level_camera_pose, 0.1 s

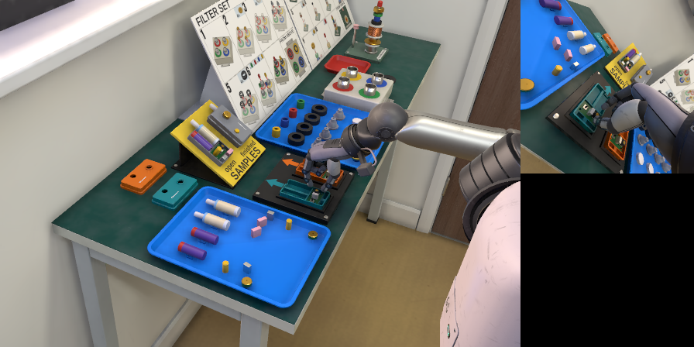R 151 650 843, -4 100 2, -90 -4 43, 8, tips 13 25 104, 13 54 105, 6 36 62, -8 34 55. Base. Camera 697, 3 60 80, 100 -6 0
R538663461496600502410496543008t500500500i500500500m500500500r500500500 B500500500

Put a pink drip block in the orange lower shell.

R537662460496600501410496544008
